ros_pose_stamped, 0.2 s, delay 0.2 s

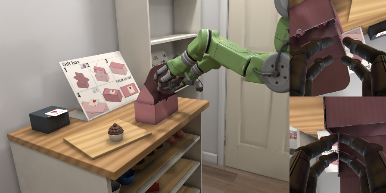R 495 -66 120, 83 -3 -56, 7 100 4, 0, tips 18 -5 146, 18 8 146, -18 7 146, -18 -6 146. L 441 109 174, 75 0 -66, 25 92 29, 14, tips 19 15 147, 18 -15 147, -18 -15 147, -18 14 146. Base. Camera -92 948 414, 57 -77 -28, -81 -58 -6
right_pose: {position: {x: 0.4949, y: -0.0657, z: 0.1198}, orientation: {x: 0.039, y: 0.882, z: 0.004, w: 0.469}}
right_gripper: {position: 0.0000}
right_thumb: {thumb_x: 0.0184, thumb_y: -0.0049, thumb_z: 0.1464}
right_index: {index_x: 0.0184, index_y: 0.0081, index_z: 0.1462}
right_middle: {middle_x: -0.0184, middle_y: 0.0070, middle_z: 0.1461}
right_ring: {ring_x: -0.0184, ring_y: -0.0062, ring_z: 0.1457}
left_pose: {position: {x: 0.4408, y: 0.1091, z: 0.1738}, orientation: {x: 0.179, y: 0.892, z: 0.082, w: 0.406}}
left_gripper: {position: 0.0141}
left_thumb: {thumb_x: 0.0187, thumb_y: 0.0149, thumb_z: 0.1465}
left_index: {index_x: 0.0184, index_y: -0.0152, index_z: 0.1467}
left_middle: {middle_x: -0.0184, middle_y: -0.0146, middle_z: 0.1466}
left_ring: {ring_x: -0.0184, ring_y: 0.0144, ring_z: 0.1461}
base: {forward: 0.0000, left: 0.0000, turn_left: 0.000}

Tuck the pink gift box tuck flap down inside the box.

right_pose: {position: {x: 0.4951, y: -0.0658, z: 0.1195}, orientation: {x: 0.040, y: 0.882, z: 0.005, w: 0.469}}
right_thumb: {thumb_x: 0.0184, thumb_y: 0.0046, thumb_z: 0.1419}
right_index: {index_x: 0.0184, index_y: -0.0046, index_z: 0.1404}
right_middle: {middle_x: -0.0184, middle_y: -0.0054, middle_z: 0.1404}
right_ring: {ring_x: -0.0184, ring_y: 0.0041, ring_z: 0.1413}
left_pose: {position: {x: 0.4279, y: 0.1017, z: 0.2111}, orientation: {x: 0.393, y: 0.850, z: 0.148, w: 0.318}}
left_gripper: {position: 0.0143}
left_thumb: {thumb_x: 0.0187, thumb_y: 0.0152, thumb_z: 0.1464}
left_index: {index_x: 0.0184, index_y: -0.0153, index_z: 0.1467}
left_middle: {middle_x: -0.0184, middle_y: -0.0155, middle_z: 0.1466}
left_ring: {ring_x: -0.0184, ring_y: 0.0147, ring_z: 0.1460}
base: {forward: -0.0001, left: 0.0000, turn_left: 0.000}
